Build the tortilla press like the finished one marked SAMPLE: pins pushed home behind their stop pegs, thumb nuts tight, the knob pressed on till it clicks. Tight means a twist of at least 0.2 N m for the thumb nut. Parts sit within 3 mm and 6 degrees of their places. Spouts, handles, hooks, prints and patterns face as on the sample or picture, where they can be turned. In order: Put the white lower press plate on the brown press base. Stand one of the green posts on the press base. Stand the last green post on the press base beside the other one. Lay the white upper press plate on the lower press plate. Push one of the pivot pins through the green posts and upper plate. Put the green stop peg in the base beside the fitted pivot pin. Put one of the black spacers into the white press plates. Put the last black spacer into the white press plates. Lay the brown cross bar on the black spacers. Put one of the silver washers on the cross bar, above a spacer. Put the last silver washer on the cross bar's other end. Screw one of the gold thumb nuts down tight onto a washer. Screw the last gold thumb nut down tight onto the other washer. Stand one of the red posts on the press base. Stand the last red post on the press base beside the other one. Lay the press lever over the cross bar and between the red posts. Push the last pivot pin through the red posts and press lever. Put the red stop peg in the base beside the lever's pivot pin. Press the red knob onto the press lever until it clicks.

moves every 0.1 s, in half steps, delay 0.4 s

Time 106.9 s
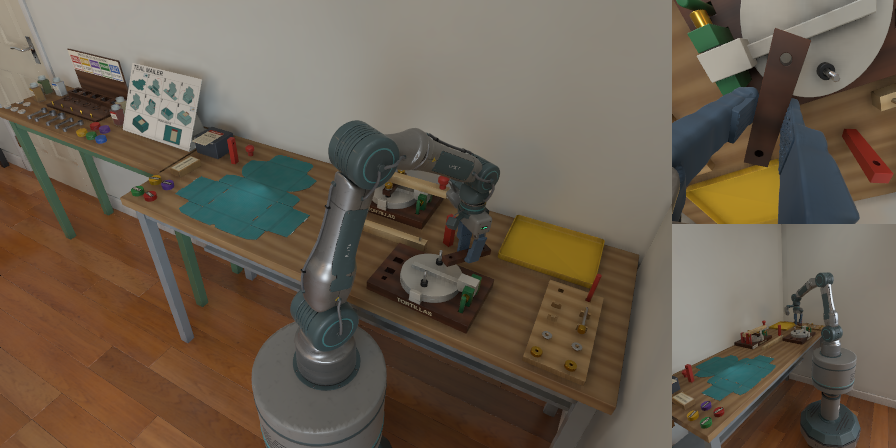C539 R577720491500600500455500589026e506614443

R449510493500464503500
R473520496501482502500
R489514498500492500500
hold
R499498498500500500500
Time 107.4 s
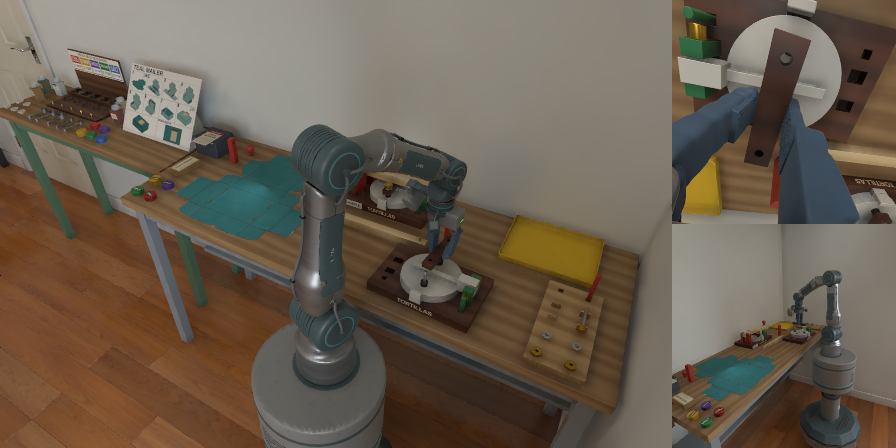C539 R559718488500600500419500558026e492612435

R499498498
hold
R499502498
R501508497
hold
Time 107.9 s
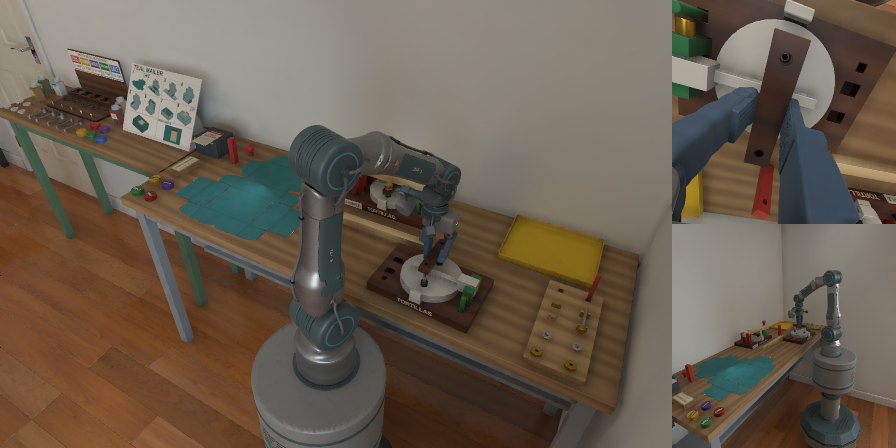C539 R557720488499600500417500555026e492612435

hold
hold
R497502499
R497506499500498500500
R497512499
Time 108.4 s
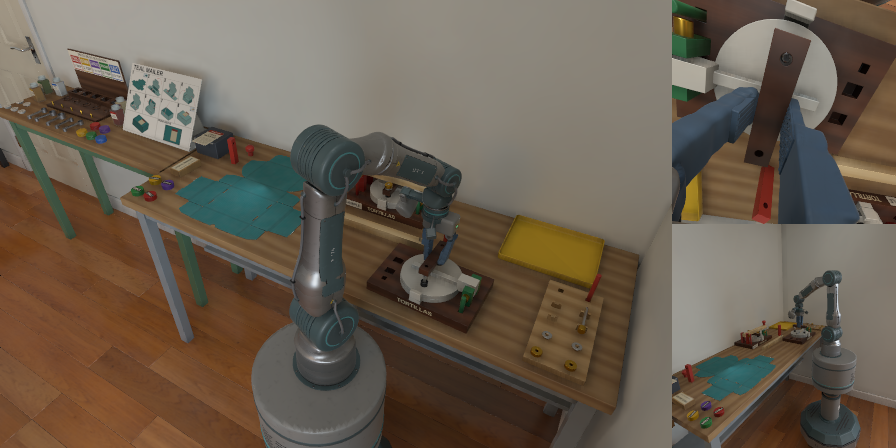C539 R558722488499600500417500555026e493612435

R499516498
R499518498
R499518498
R497510499
hold
hold
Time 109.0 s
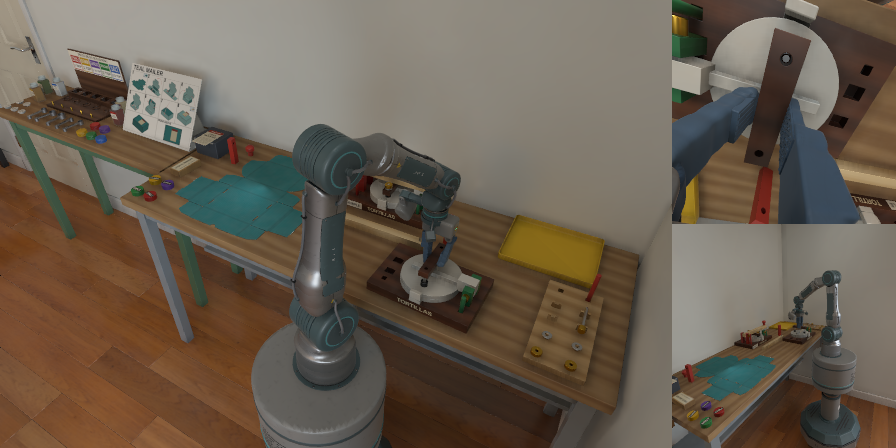C539 R558724488499600500416500554026e494612436

hold
R500506500
R500516500
R499518498
R499512498
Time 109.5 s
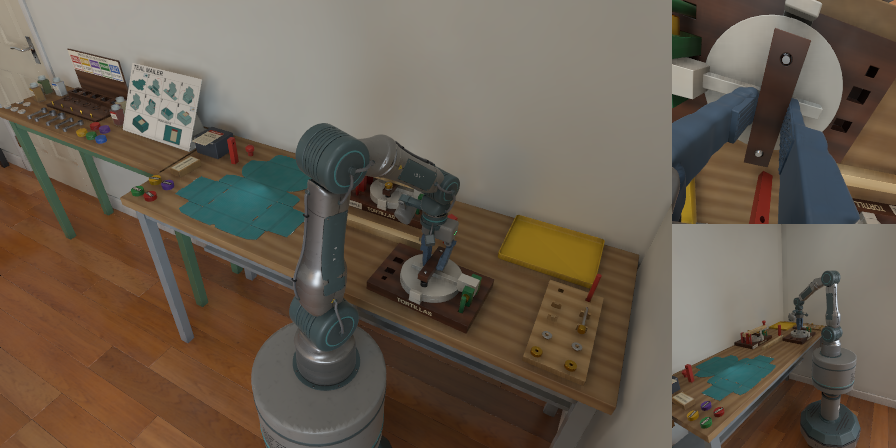C539 R557727488499600500416500554026e495612437

R499506498
hold
hold
hold
hold
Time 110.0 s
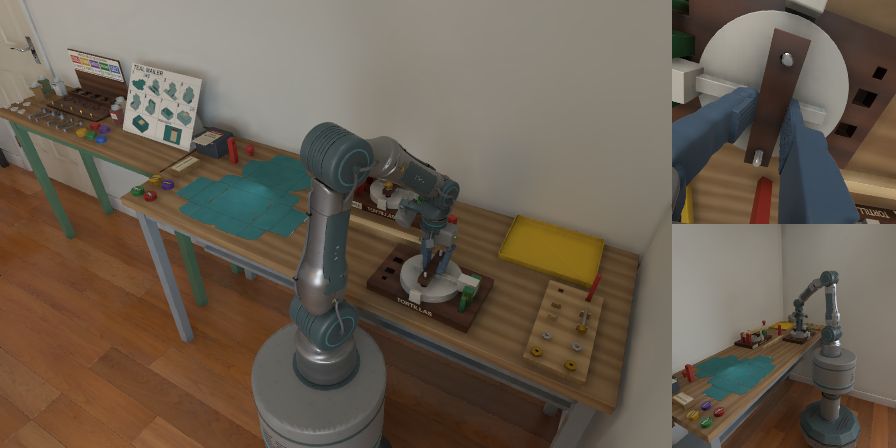C539 R558731488499600500416500554026e497613439

R499498498
hold
hold
R499500498500500500510
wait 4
R499496498500500500492
hold
hold
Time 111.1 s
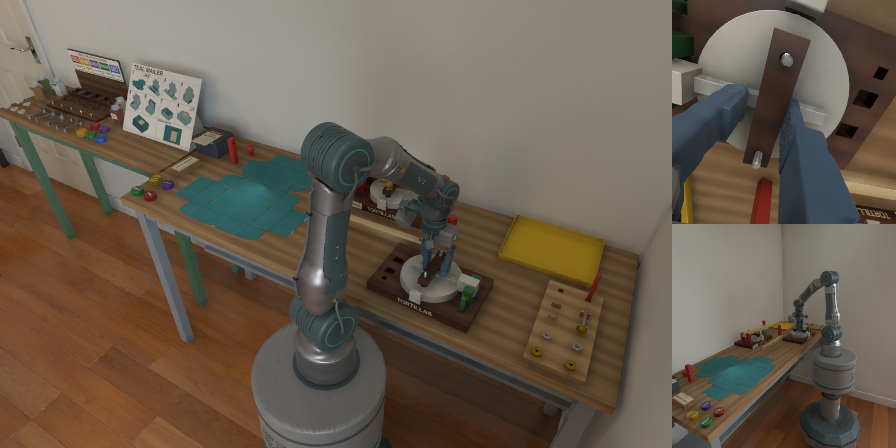C539 R558731488499600500416499555036e498613439

R499498498
hold
hold
R499498498500500500507
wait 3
R499490498
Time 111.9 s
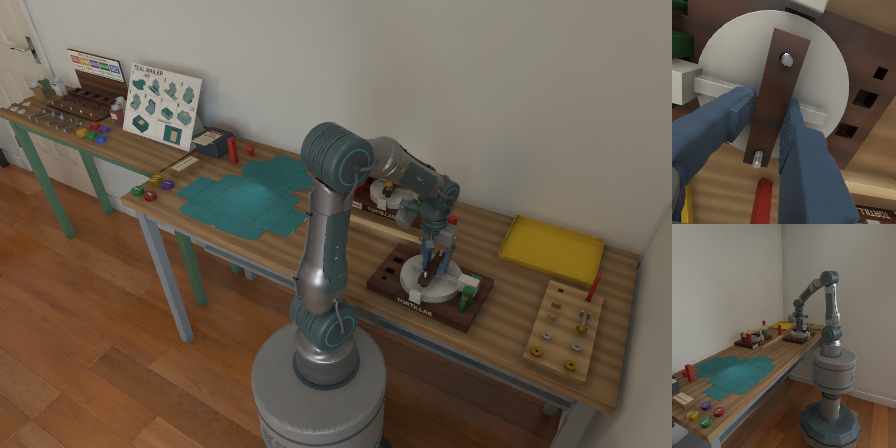C539 R558731488499600500416499555028e497613439

R497478499
R504464495502500499493
R515454486
R538458470501502502500
R568476450503502505500
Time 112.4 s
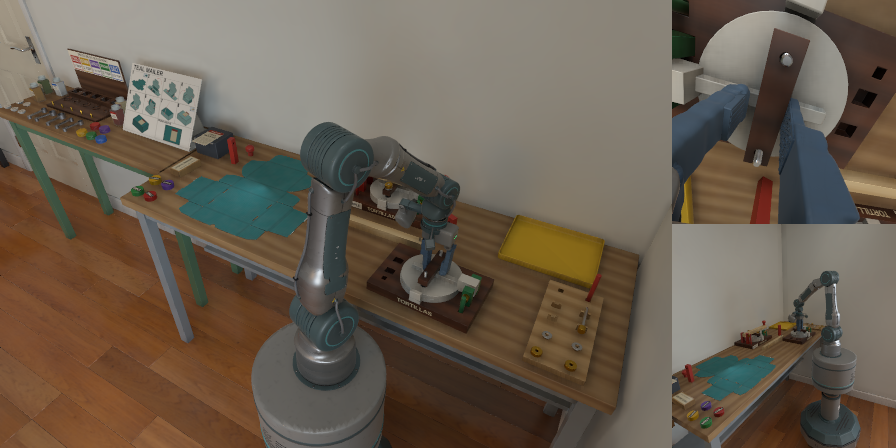C539 R558730488499600500416499555035e497613439

R583494437503502508500
R583500438503504505500
R581502437502504503500
R581504438504502505500
R580508439502502506500
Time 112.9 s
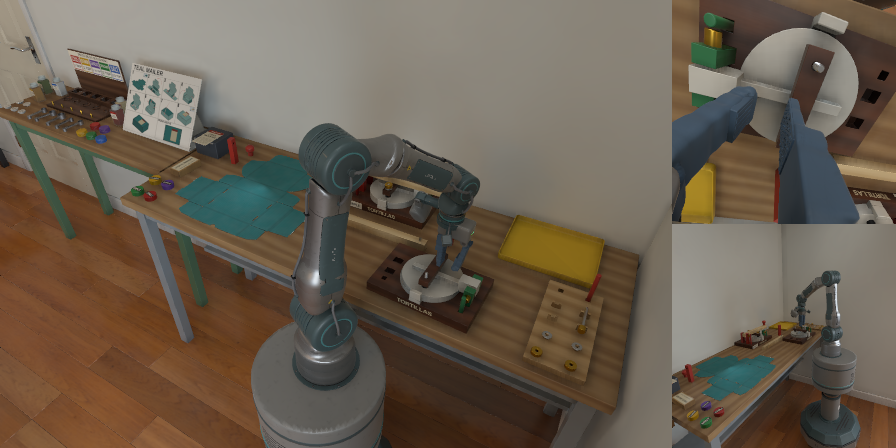C539 R568722481496600503417495555028e497612437

R579512439502504503500
R578516440502504503500
R577518439504502505500
R579524441502502506500
R577526442503504503500
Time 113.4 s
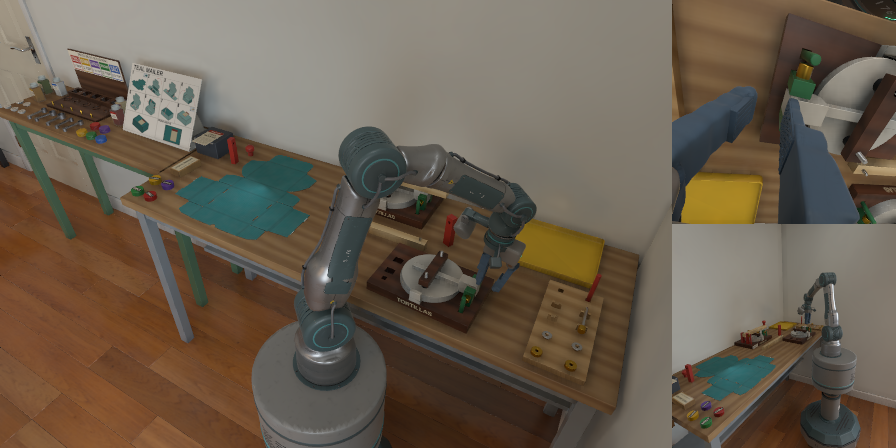C539 R590724464490599507419488557028e513615438

R574526445503504503500
R570524447503502503500
R555528457503502503500
R533530474501502501500
R514522489
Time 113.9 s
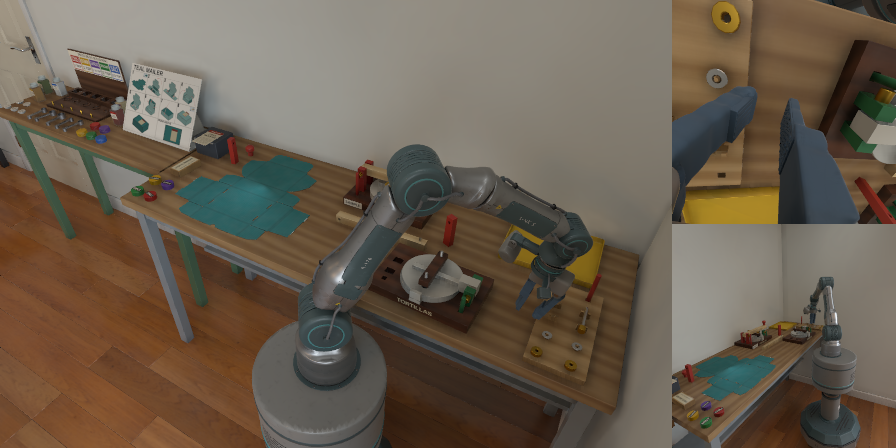C539 R612730448485598511422481559028e535623435

hold
hold
hold
hold
hold
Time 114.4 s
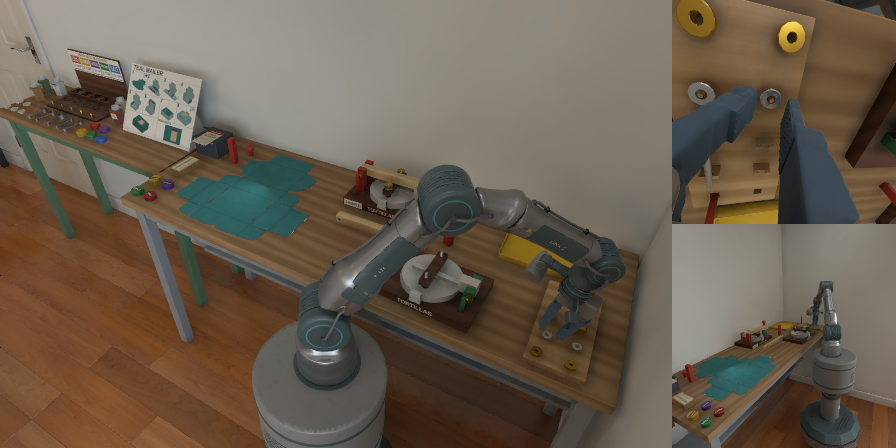C539 R624737440483598513423478560028e549632431

hold
R496496501
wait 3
R496506499
R493514499
R493518499
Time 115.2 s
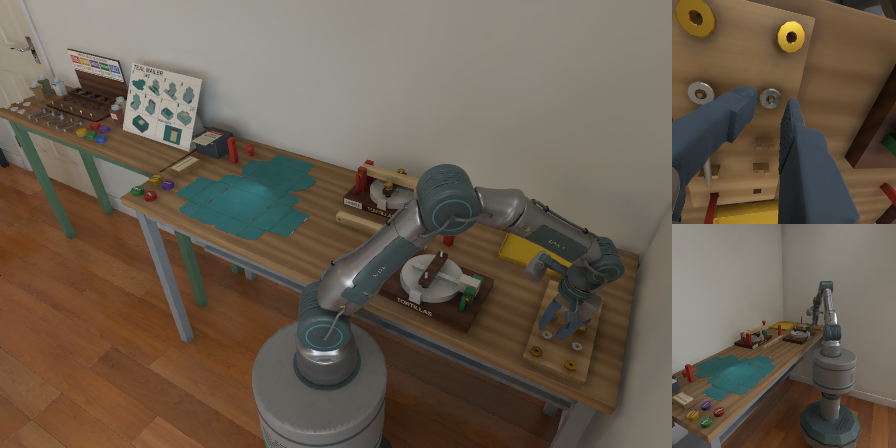C539 R623737441483598513423479560028e548632431

R496518499
R499518499
R501514499
hold
hold
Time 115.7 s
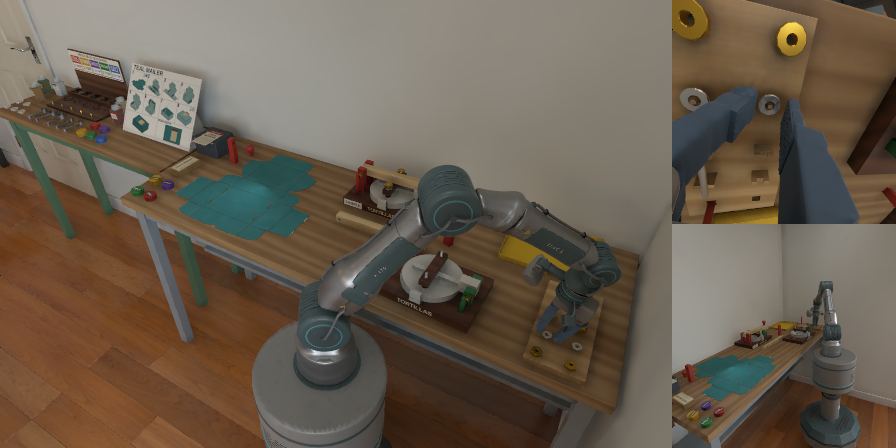C539 R623740440483598513423479560028e549632431

R496496499500500500491
hold
R497498500
hold
hold
